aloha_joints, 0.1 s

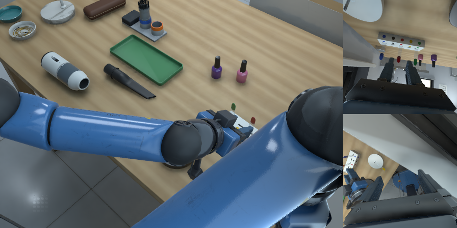R joints -19 30 86 0 -115 -151, 568 -49 247, 0 0 -100, -18 -98 0, 94. L joints -15 7 75 -51 -52 70, 612 217 103, 68 45 -57, -55 83 0, 34. Torso joints 801. Camera 404 -204 720, 8 62 -78, 98 -17 -3
[-0.256, 0.125, 1.313, -0.891, -0.904, 1.220, 0.36, -0.328, 0.518, 1.496, 0.002, -2.008, -2.632, 1.00, 0.801]

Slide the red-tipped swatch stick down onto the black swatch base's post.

[-0.240, 0.149, 1.265, -0.900, -0.877, 1.230, 0.26, -0.328, 0.519, 1.493, 0.002, -2.007, -2.632, 1.00, 0.801]
